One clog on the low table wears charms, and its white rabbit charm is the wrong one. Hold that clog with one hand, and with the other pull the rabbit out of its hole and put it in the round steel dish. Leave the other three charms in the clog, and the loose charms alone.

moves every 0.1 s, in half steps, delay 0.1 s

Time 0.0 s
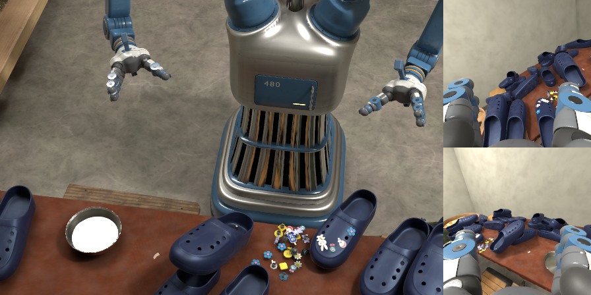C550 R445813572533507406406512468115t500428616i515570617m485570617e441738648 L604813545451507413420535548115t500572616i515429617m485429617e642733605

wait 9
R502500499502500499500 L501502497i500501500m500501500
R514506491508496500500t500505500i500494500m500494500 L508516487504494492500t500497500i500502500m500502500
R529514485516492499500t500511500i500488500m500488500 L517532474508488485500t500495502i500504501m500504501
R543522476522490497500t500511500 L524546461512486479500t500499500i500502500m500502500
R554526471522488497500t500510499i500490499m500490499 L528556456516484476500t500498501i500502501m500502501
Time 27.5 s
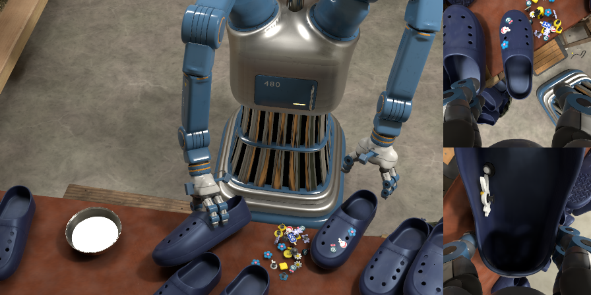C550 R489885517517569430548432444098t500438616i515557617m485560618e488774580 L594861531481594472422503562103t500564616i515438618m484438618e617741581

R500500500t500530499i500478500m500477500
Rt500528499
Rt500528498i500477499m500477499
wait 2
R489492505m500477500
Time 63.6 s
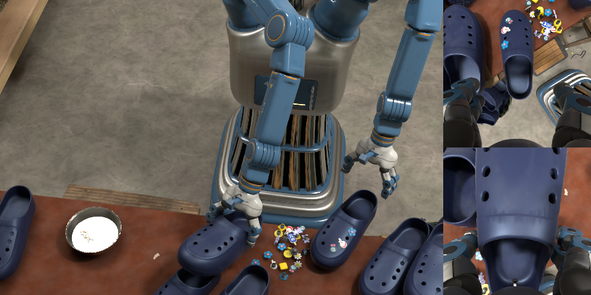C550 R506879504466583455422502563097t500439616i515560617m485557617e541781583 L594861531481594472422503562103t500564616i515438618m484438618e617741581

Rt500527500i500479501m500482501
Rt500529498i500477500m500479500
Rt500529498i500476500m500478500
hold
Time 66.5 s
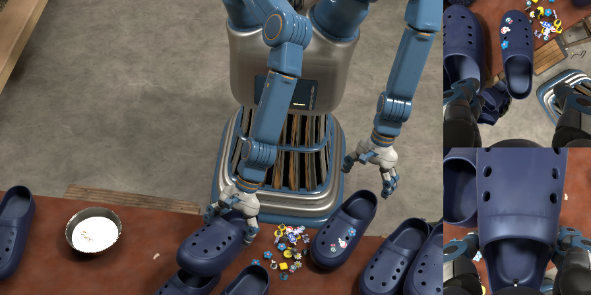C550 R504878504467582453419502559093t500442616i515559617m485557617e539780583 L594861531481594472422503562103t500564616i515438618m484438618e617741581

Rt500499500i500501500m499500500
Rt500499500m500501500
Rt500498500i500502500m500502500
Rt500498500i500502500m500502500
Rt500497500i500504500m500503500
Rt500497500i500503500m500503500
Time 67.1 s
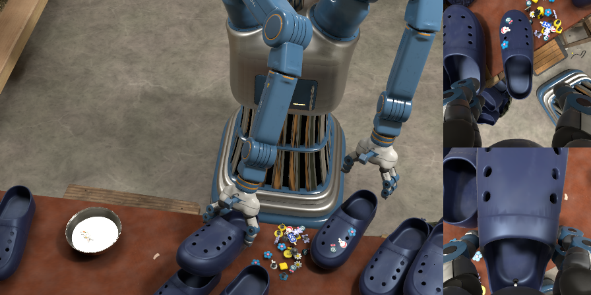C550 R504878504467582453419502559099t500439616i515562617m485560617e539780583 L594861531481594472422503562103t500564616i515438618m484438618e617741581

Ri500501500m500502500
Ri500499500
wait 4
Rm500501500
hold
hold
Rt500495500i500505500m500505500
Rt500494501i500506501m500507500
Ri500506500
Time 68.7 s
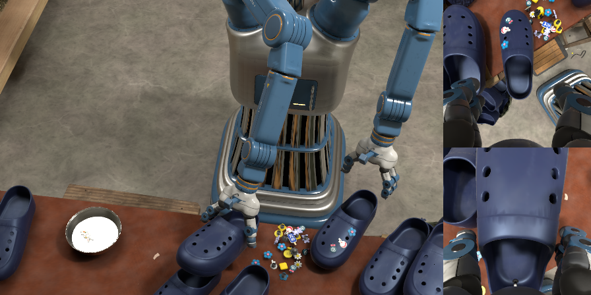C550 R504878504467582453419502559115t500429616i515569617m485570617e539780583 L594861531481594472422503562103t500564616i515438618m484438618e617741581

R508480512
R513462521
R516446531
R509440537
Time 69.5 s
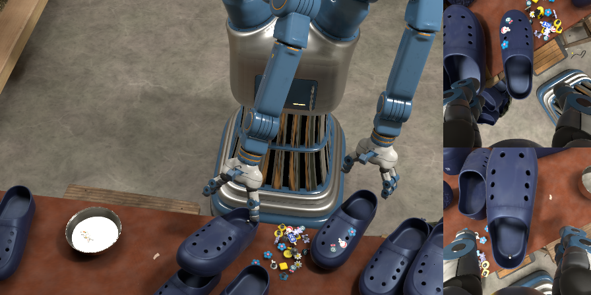C550 R504860516467582452419502559115t500429616i515569617m485570617e541756590 L594861531481594472422503562103t500564616i515438618m484438618e617742581

R457452538
R463456535
R470464526
R480478517
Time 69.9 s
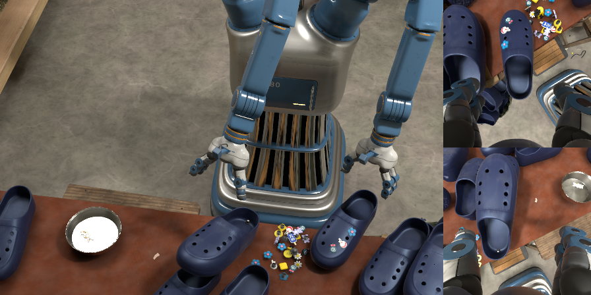C550 R495849524467582452419502559115t500429616i515569617m485570617e535745594 L594861531481594472422503562103t500564616i515438618m484438618e617741581

hold
hold
hold
hold
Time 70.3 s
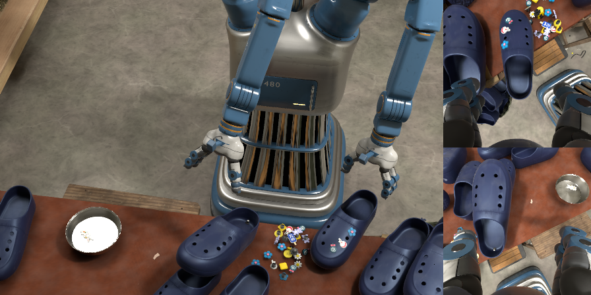C550 R494848525467582453419502559115t500429616i515569617m485570617e535744594 L594861531481594472422503562103t500564616i515438618m484438618e617741581

hold
hold
hold
hold
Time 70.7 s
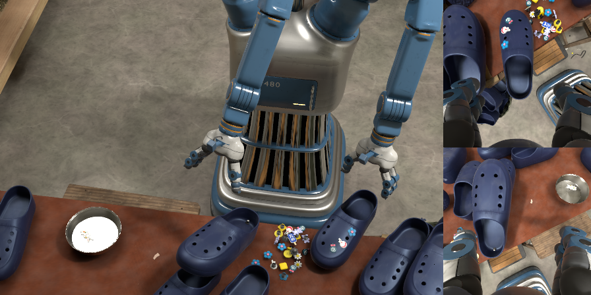C550 R494848525467582453419502559115t500429616i515569617m485570617e535744594 L594861531481594472422503562103t500564616i515438618m484438618e617741581

hold
hold
hold
hold
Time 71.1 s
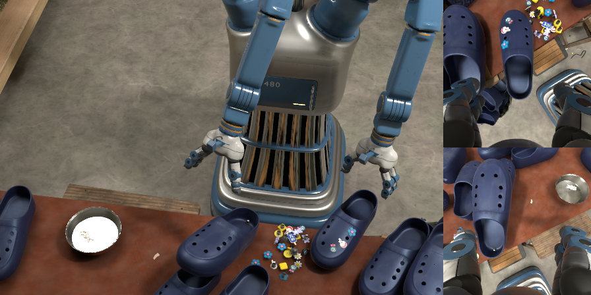C550 R494848525467582453419502559115t500429616i515569617m485570617e535744594 L594861531481594472422503562103t500564616i515438618m484438618e617741581

done
